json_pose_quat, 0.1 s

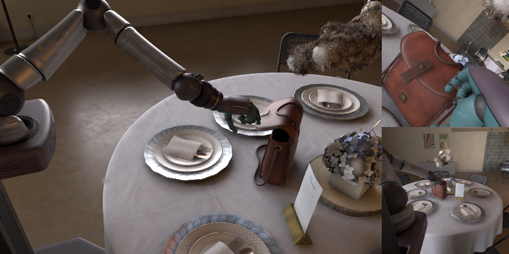R 720 -86 204, 36 -9 -93, 90 -24 37, 40, tips 15 9 125, 14 84 125, 7 44 74, -10 41 66, -22 39 59. Camera 287 -842 788, 26 78 -57, 95 -32 -1
{"arm": {"position": [0.720, -0.086, 0.204], "rotation": [0.149, 0.779, 0.597, 0.117], "gripper": 0.040, "thumb": [0.015, 0.009, 0.125], "index": [0.014, 0.084, 0.125], "middle": [0.007, 0.044, 0.074], "ring": [-0.010, 0.041, 0.066], "little": [-0.022, 0.039, 0.059]}}

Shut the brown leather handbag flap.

{"arm": {"position": [0.715, -0.082, 0.185], "rotation": [0.149, 0.780, 0.597, 0.117], "thumb": [0.014, 0.009, 0.124], "little": [-0.021, 0.039, 0.059]}}
